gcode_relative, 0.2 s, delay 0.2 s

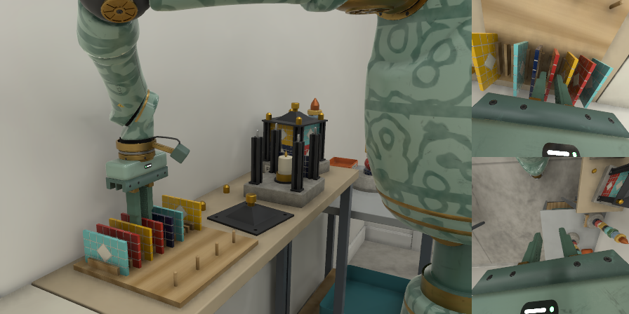R 361 -347 372, 1 0 -100, 78 62 1, 34. L 349 452 65, -1 0 -100, -47 88 0, 18. Base. Camera -383 701 379, 82 -51 -25, -53 -85 0

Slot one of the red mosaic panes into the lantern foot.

T2 G91 G1 X0.3 Y0.1 Z0.4 A0.0 B0.0 C0.0 S0.0
